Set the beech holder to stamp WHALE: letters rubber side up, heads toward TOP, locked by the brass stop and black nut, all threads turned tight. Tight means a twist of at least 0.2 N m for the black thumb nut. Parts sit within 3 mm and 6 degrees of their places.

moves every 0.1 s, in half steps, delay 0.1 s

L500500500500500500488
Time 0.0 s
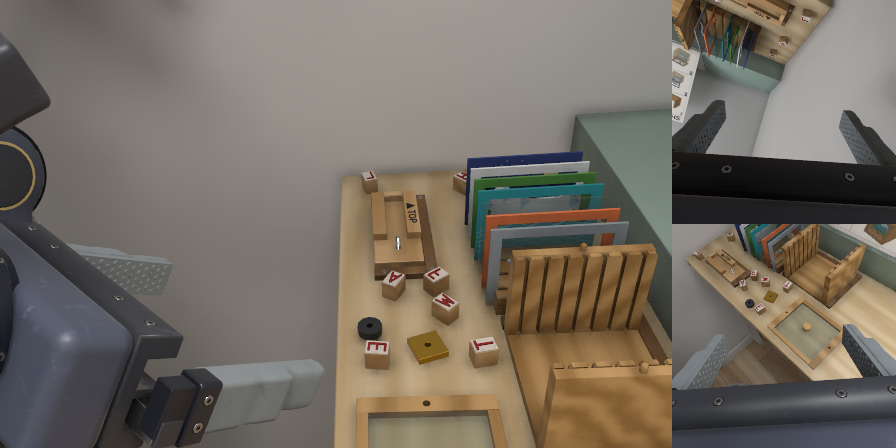C535 R480557310551562560574503433110e377503253 L451540436577564508475518595110e364502366

L506500490506510500500
L518502471516524502475
L532504452528542505500
L541506439538556506464
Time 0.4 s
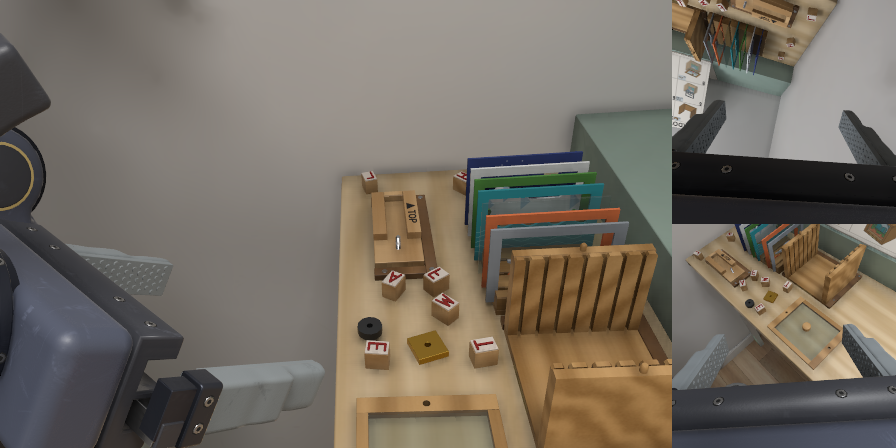C535 R480557310551562560574503433110e377503253 L454541431576564504487510599102e362503367

L545508434542564508500
L543510433542566508480
L539512438542566503500
L538516442540566501488
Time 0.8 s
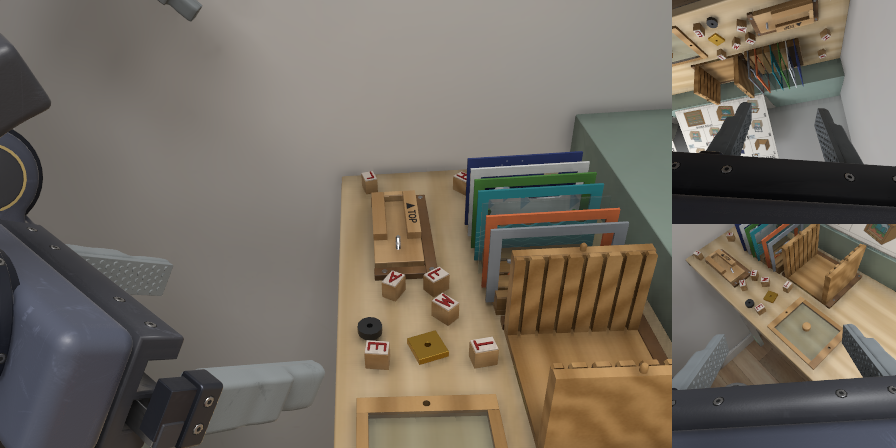C535 R480557310551562560574503433110e377503253 L464543417571570490534479592060e358502377

L537518444541568499500
L536520447540570496488
L534520447537570493500
L533522449537570493500
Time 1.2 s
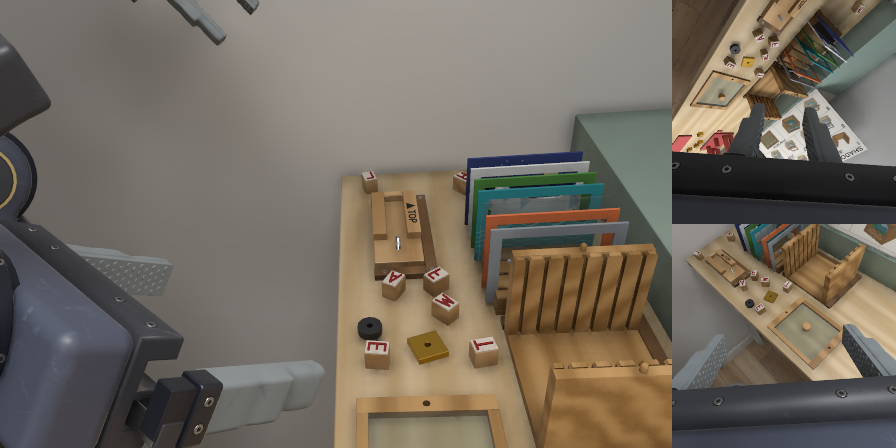C535 R480557310551562560574503433110e377503253 L473548403561575475576453545036e362499396

L532524452537570493500
L531526454535568492500
L528528455532570489500
L528530457531572486500
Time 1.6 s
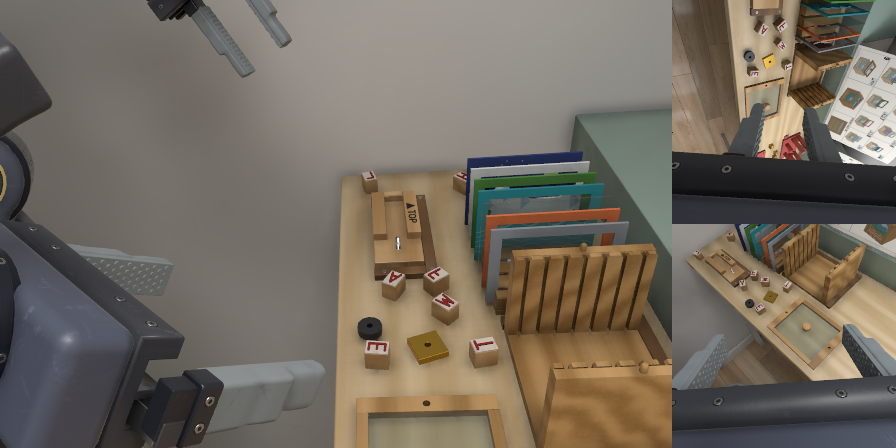C535 R480557310551562560574503433110e377503253 L479553394552579468582444494036e370497407

L525530458529572486500
L524530460527570485500
L525534463527570485500
L524536462527572485500
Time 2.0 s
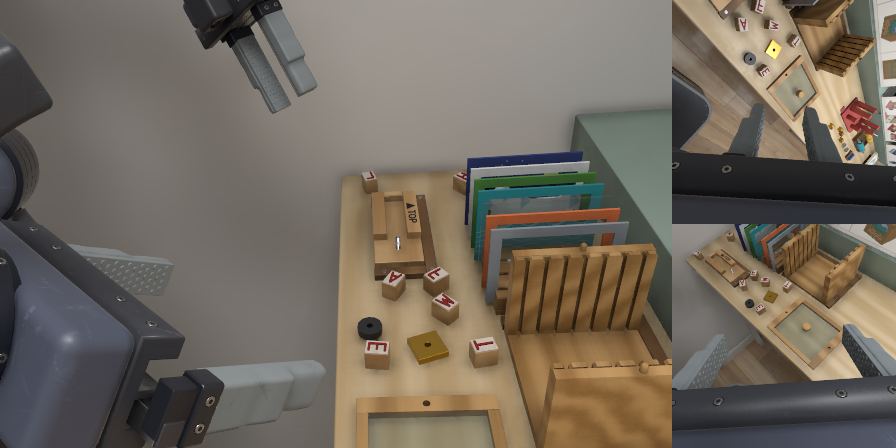C535 R480557310551562559574503433110e377503253 L485560385540583460557444441036e384496416

L524538462526572484500
L520538465522572483500
L519540467520572482500
L519542469518572481500
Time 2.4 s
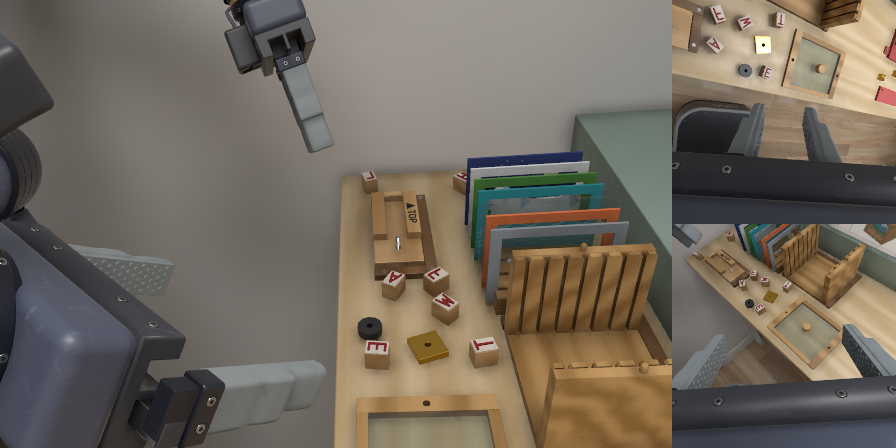C535 R480557310551562559574503433110e377503253 L490569377527586458508454412036e400496421

L519546469518576481500
L518548471518576481500
L517550472516574481500
R497498501 L514552475514574480500
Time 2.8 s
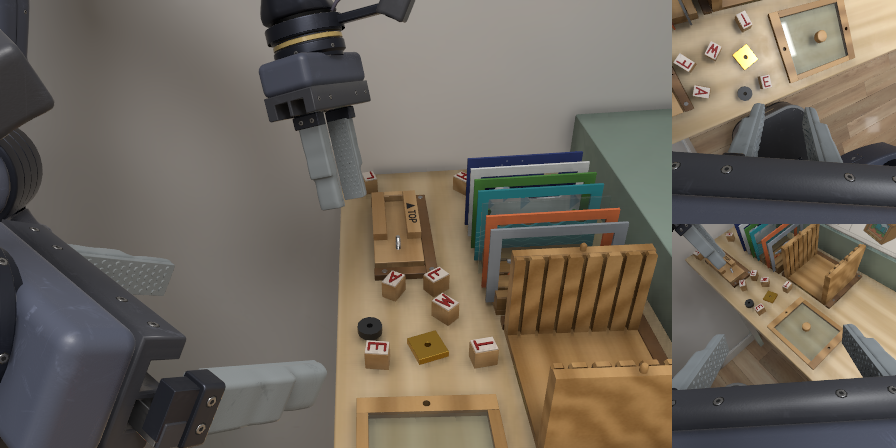C535 R481557310551562559574503433110e377503253 L495580370514590458451469418036e417499424

L512554479512576481500e570534513
L512558481512576481500e574540514
L509562482509576482500e570540508
L508564484509576482500e566542502
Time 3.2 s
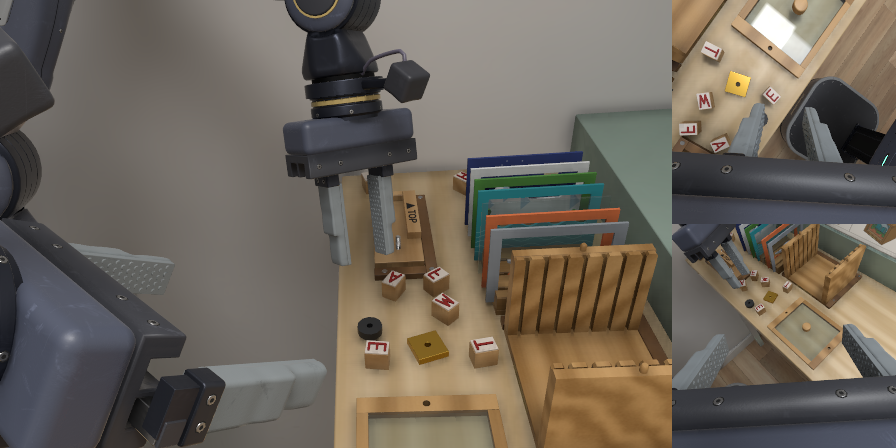C535 R481557310551562559574503433110e377503253 L498592365504592461411485457036e433507426

L506566490509572482500
L502558494508562484500
L500550496504546489500
L499542497503526493500
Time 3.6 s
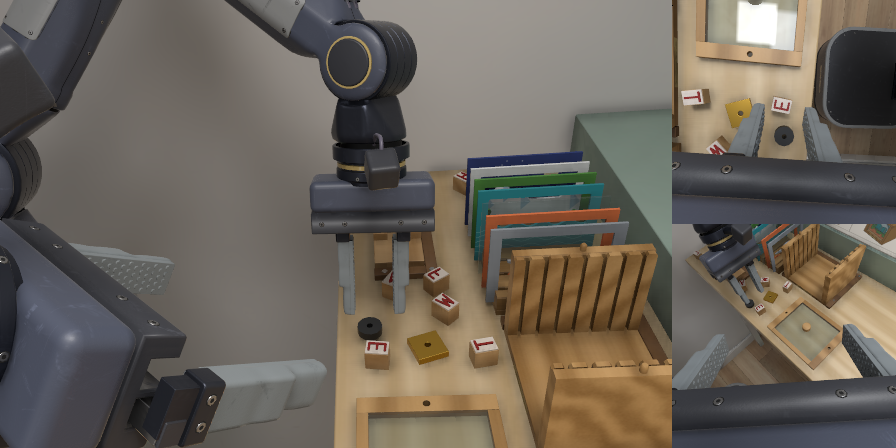C535 R480557310551562559574503433110e377504253 L500606363496594467400498507036e447516426

L500528500501512496500
hold
L497500501
hold
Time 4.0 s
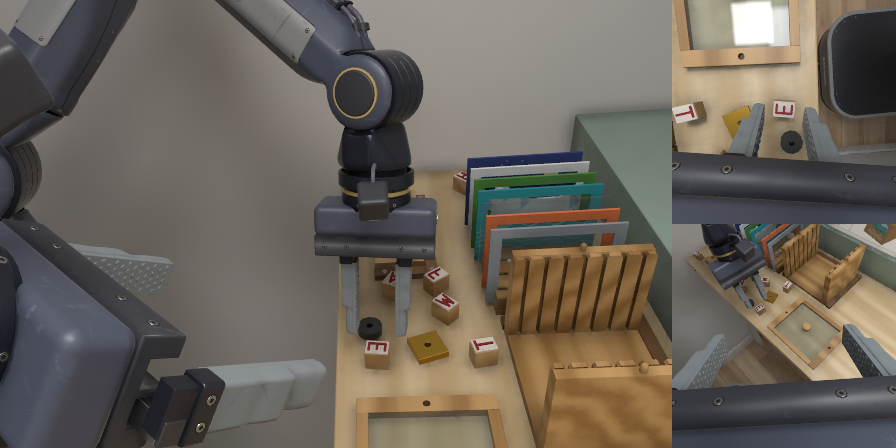C535 R480557310551562559574503433110e377504253 L500611363495595468401500516036e451519426

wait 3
L497498501
hold
hold
L498500499
L498510499503502499500
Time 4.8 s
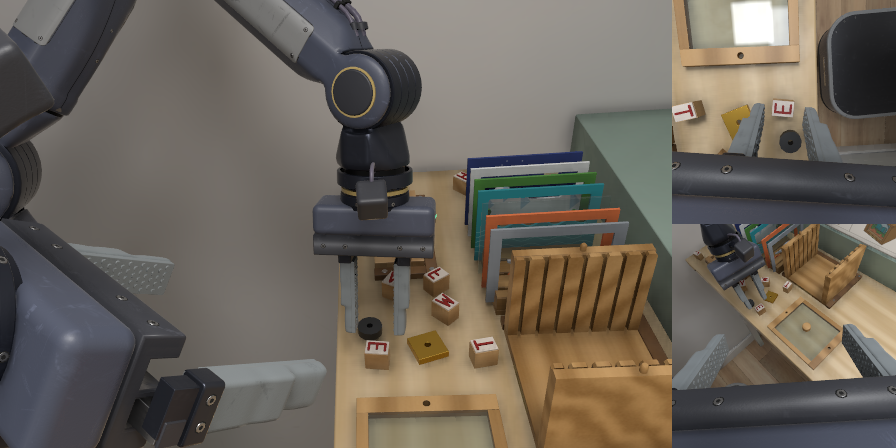C535 R480557310551562560574503433110e377504253 L500611363495595468401500515036e450519426

L499522497
L499528497
L498526499
L497518501
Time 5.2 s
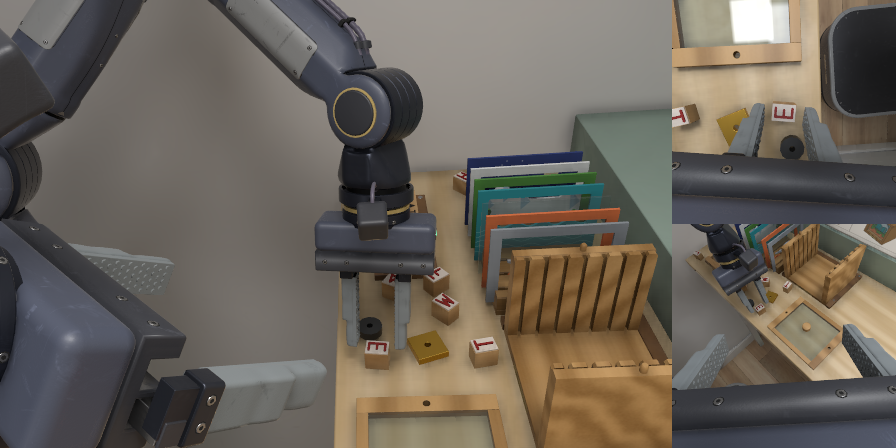C535 R481557310551562559574503433110e377504253 L500616362495595470401500516036e452520426

L499510502
L499504502
hold
hold
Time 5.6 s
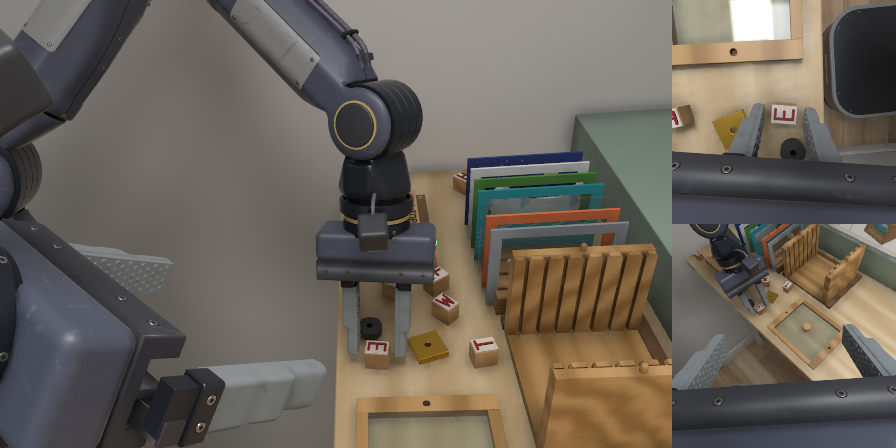C535 R480557310551562560574503433110e377504253 L500619362495595469401500516036e454522426

L498498499500500500464
hold
hold
hold
hold
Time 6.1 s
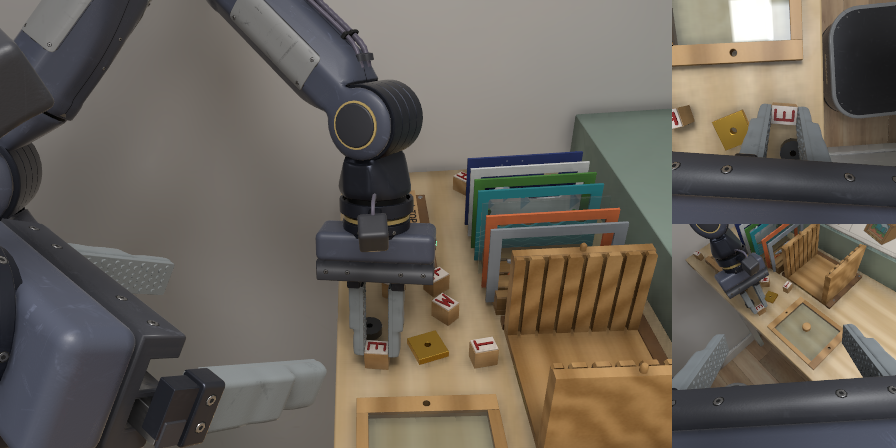C535 R480557310551562560574503433110e377504253 L500618362495595469401500516023e454522425

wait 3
L499474502502494501500
L500450506503484503500
L500442522510462508500
L504446538517438511500
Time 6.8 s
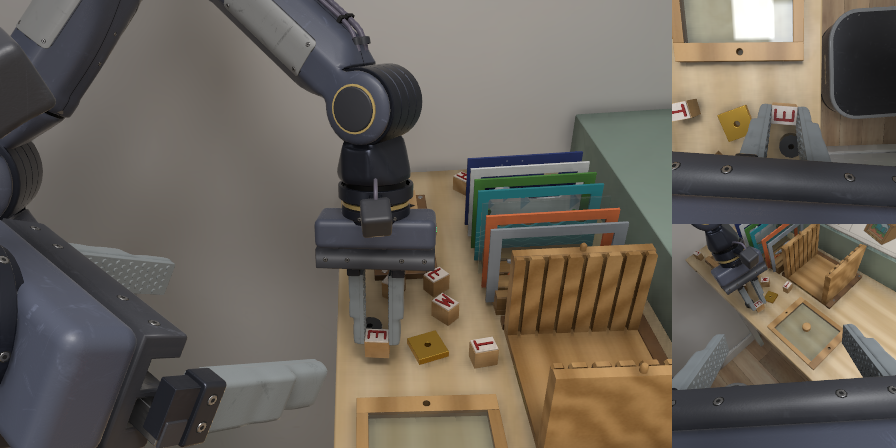C535 R480557310551562560574503433110e377504253 L500613363496595470401499510023e451519425

L505458547518426509500
L507468554517424505500
L505476558516424504500
L506480556514422503500
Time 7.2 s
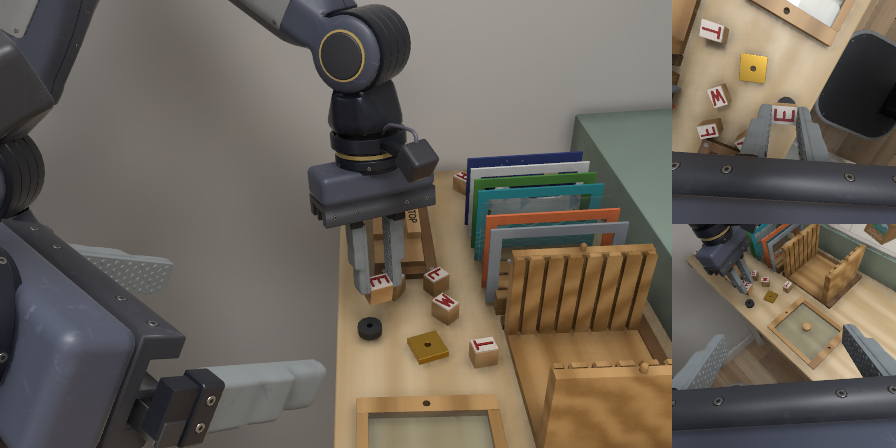C535 R480557310551562560574503433110e377504253 L501604373502598482409494459023e442509421

L508484557512422503500
L508486557510422502500
L508488557508420501500
L507490554506420500500
